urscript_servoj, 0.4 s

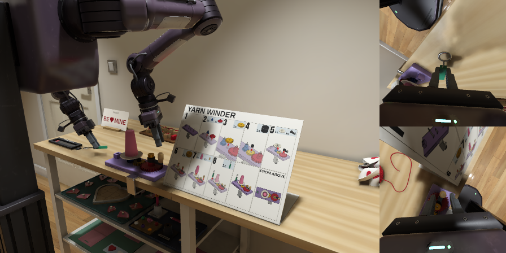R joints 93 18 -122 115 -73 -15 66, 359 -115 141, 11 -21 -97, -87 -50 1, 35. L joints 68 76 -120 105 -18 8 -118, 360 268 49, 18 -51 -84, 77 61 -20, 15. Torso joints 852. Base. Camera -374 -769 482, 78 55 -28, 57 -82 -2
servoj([1.6307, 0.3186, -2.1281, 2.0073, -1.2771, -0.2664, 1.1524]) # right
rq_move(174) # right
servoj([1.1814, 1.3218, -2.1012, 1.8247, -0.3166, 0.1399, -2.0563]) # left
rq_move(220) # left
set_torso([0.852])
set_base([0.000, 0.000, 0.0000])

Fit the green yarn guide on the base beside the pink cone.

servoj([1.6318, 0.3192, -2.1273, 2.0082, -1.2778, -0.2654, 1.1525]) # right
servoj([1.1284, 1.2933, -1.9971, 1.8286, -0.3559, 0.2838, -1.2209]) # left
rq_move(235) # left
set_base([0.000, 0.000, -0.0002])
